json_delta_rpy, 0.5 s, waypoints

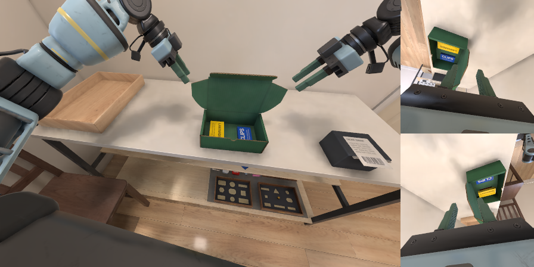R 691 -202 218, 5 54 -84, -100 3 -4, 47. L 653 167 219, 16 -50 -85, 97 24 5, 44. Base. Camera 221 17 427, 65 15 -74, 22 -98 0

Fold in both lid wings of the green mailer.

{"right": {"position": {"x": -3.0, "y": 28.5, "z": -43.8}, "rotation": {"roll": -0.1, "pitch": -0.4, "yaw": -0.3}, "grip": 0.04}, "left": {"position": {"x": 2.4, "y": -29.8, "z": -44.4}, "rotation": {"roll": 0.2, "pitch": -0.5, "yaw": 0.0}, "grip": 0.00}}
